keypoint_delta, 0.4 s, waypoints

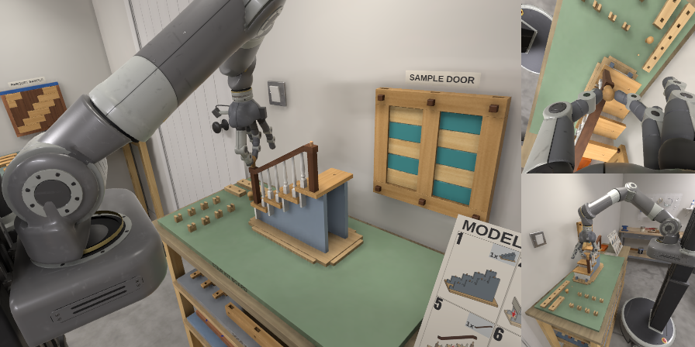R -68 378 990, 2 100 5, 39 -6 92, 18, tips 0 -21 175, 30 100 175, 0 20 177, -30 95 176. Base. Camera 647, -4 41 91, 99 11 0

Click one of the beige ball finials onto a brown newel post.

R500507500506498514494500487t500515494i500500500m500477490r500500500 B500500500
